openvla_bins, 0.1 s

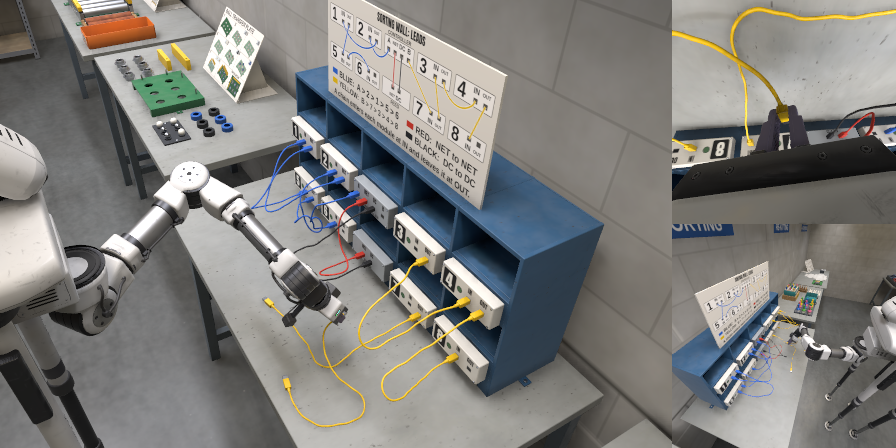R 3 227 1430, 36 46 81, -71 -44 56, 14. Base. Camera 1173, 0 -78 -62

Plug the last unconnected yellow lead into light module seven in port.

141 125 135 129 136 135 0 128 128 128
